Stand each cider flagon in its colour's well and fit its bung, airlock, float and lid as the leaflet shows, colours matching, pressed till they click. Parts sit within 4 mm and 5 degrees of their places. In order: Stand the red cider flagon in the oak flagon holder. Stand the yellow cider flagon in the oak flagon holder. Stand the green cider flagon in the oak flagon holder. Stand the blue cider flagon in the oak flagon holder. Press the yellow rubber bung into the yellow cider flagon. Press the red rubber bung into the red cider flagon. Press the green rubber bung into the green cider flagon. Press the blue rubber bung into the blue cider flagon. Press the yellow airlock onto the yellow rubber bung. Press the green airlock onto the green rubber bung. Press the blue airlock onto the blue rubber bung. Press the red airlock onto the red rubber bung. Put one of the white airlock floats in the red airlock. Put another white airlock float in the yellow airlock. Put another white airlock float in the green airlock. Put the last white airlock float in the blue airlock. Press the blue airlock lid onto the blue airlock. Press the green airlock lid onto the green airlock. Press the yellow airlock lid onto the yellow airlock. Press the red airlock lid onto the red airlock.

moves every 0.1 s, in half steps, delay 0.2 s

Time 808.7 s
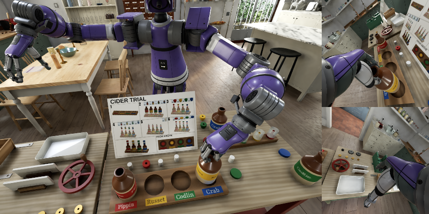C539 R375559381500600500465500406096t515488623i521606624m504606625r487607622e380541473 L539610318500600500592500540028t515474624i527432625m506431625r490457555e595565391

L386500489500498500500
L387502490
L386504492t508455477i494526490
L394500492
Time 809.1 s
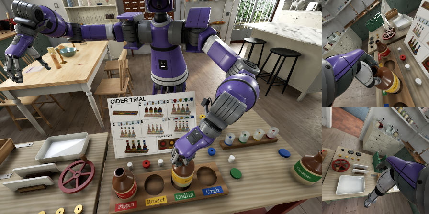C539 R375559381500600500465500406096t515488623i521606624m504606625r487607622e380541473 L515611315500600501591500541028t515474624i527432625m506431625r490457555e580568383

L405498496
L429496496
L455496497
L477502499e482494495
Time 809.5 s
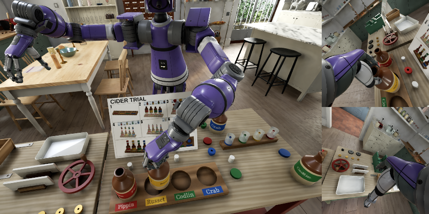C539 R375559381500600500465500406096t515488623i521606624m504606625r487607622e380541473 L496612314500600501591500541028t517474624i527432625m506431625r490457555e565568378

L493508501e496498498
L501506501
hold
Li493527489
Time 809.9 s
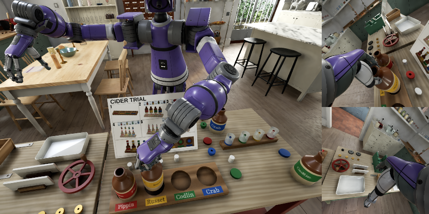C539 R375559381500600500465500406096t515488623i521606624m504606625r487607622e380541473 L493614314500600500591500541028t517474624i527432625m506431625r490457555e563569378

hold
hold
L500500500499502499500t504454476i499527490m500521490
L501508499497502500500
